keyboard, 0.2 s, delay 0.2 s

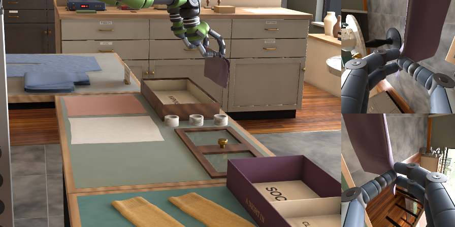R 190 332 2063, 77 62 17, 61 -78 13, 0, tips 0 -11 143, 12 2 145, -12 2 145. L 142 338 2273, 76 62 17, -61 78 -14, 0, tips 0 8 143, 12 -6 145, -12 -5 144. Base. Camera 545, 1 27 96, 100 -2 0

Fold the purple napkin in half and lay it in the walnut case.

-
